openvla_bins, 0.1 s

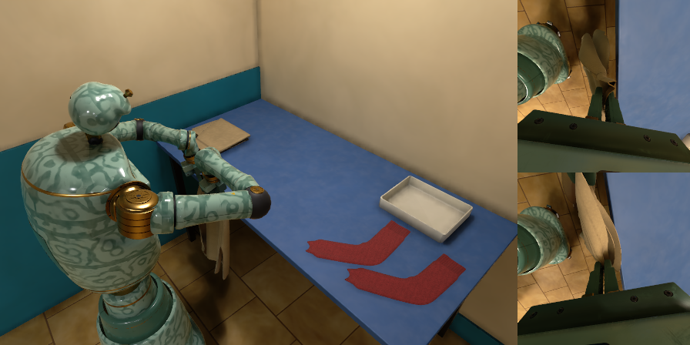R -143 100 1324, 15 70 70, 75 -55 38, 5. L -222 44 1409, 24 79 56, 91 -39 15, 8. Base. Camera 1778, -4 -80 -61

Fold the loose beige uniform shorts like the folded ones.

128 128 128 128 128 128 0 128 128 128 128 128 128 9 128 128 128
